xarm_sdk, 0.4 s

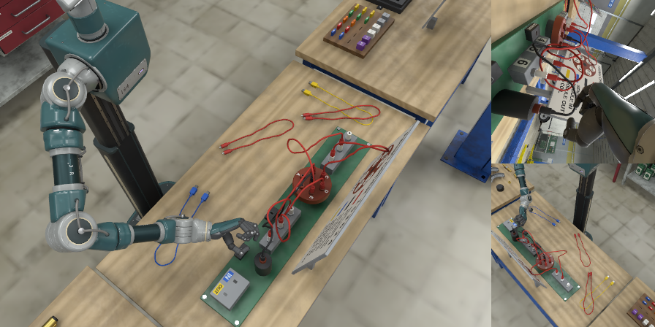R 588 -160 972, 93 -15 -34, 22 96 19, 12, tips 18 28 107, 18 66 108, 6 44 74, -10 40 65, -21 39 60. Base. Camera 842 -548 2181, -29 44 -85, 87 49 -5
arm.set_servo_cartesian([588.0, -159.7, 972.2, 150.1, 67.2, 138.8])
arm.set_gripper_position(108)
arm.move_thumb(17.7, 27.7, 106.6)
arm.move_index(17.7, 66.0, 107.6)
arm.move_middle(6.4, 43.6, 73.8)
arm.move_ring(-10.2, 40.4, 65.4)
arm.move_little(-21.4, 39.2, 59.8)
base.move(0.0, 0.0, 0.0)

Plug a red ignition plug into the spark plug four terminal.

arm.set_servo_cartesian([542.2, -151.7, 993.5, 175.5, 57.0, 163.3])
arm.set_gripper_position(110)
arm.move_thumb(17.7, 27.6, 106.6)
arm.move_index(17.9, 66.3, 107.4)
arm.move_middle(6.4, 43.7, 74.0)
arm.move_ring(-10.3, 40.2, 65.5)
arm.move_little(-20.6, 39.4, 59.3)
